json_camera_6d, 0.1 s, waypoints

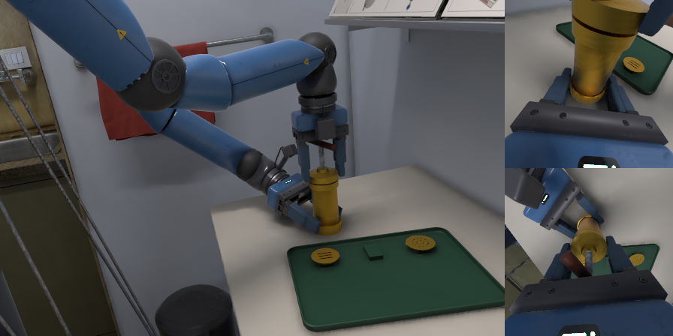R 137 7 843, 12 93 35, 98 -16 9, 57. L 147 102 882, 68 48 -55, -73 33 -60, 59. Base. Camera 1245, -13 -93 -35
{"right": {"position": [0.137, 0.007, 0.843], "rotation": [-0.144, -0.331, 0.932, 0.982, -0.165, 0.093], "gripper": 0.057}, "left": {"position": [0.147, 0.102, 0.882], "rotation": [0.109, -0.810, -0.576, -0.725, 0.332, -0.603], "gripper": 0.059}, "base": [0.000, 0.000, 0.000]}

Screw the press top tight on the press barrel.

{"right": {"position": [0.136, 0.007, 0.844], "rotation": [0.325, -0.372, 0.869, 0.938, 0.008, -0.348], "gripper": 0.046}, "left": {"position": [0.147, 0.101, 0.882], "rotation": [0.111, -0.811, -0.574, -0.714, 0.337, -0.614], "gripper": 0.049}, "base": [0.000, 0.000, 0.000]}
